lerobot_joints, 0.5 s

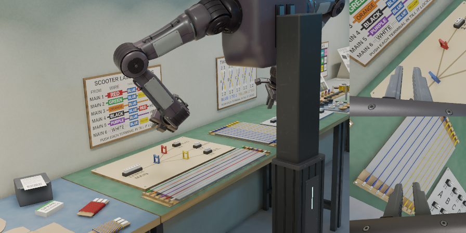R joints -6 96 -57 130 4 -49 31, 318 -394 979, 48 -26 -84, 69 -48 54, 15. L joints 46 61 -121 112 56 -29 19, 435 202 980, 87 -20 -45, -45 -71 -54, 15. Torso joints 918. Base. Camera -939 1242 1442, 75 -62 -24, -65 -76 -5
{"right_j1.pos": -6.0, "right_j2.pos": 96.3, "right_j3.pos": -57.4, "right_j4.pos": 129.5, "right_j5.pos": 4.0, "right_j6.pos": -49.3, "right_j7.pos": 31.0, "right_grip.pos": 14, "left_j1.pos": 45.6, "left_j2.pos": 61.1, "left_j3.pos": -121.2, "left_j4.pos": 111.9, "left_j5.pos": 56.1, "left_j6.pos": -29.5, "left_j7.pos": 19.4, "left_grip.pos": 14, "t1.pos": 918.2, "forward.pos": 0.0, "left.pos": 0.0, "turn_left.pos": 0.0}

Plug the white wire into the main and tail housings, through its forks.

{"right_j1.pos": -8.0, "right_j2.pos": 81.5, "right_j3.pos": -61.0, "right_j4.pos": 126.9, "right_j5.pos": 14.3, "right_j6.pos": -64.2, "right_j7.pos": 2.2, "right_grip.pos": 14, "left_j1.pos": 43.1, "left_j2.pos": 63.9, "left_j3.pos": -123.3, "left_j4.pos": 120.4, "left_j5.pos": 60.4, "left_j6.pos": -49.5, "left_j7.pos": 0.0, "left_grip.pos": 14, "t1.pos": 917.7, "forward.pos": -0.2, "left.pos": 0.0, "turn_left.pos": 0.0}
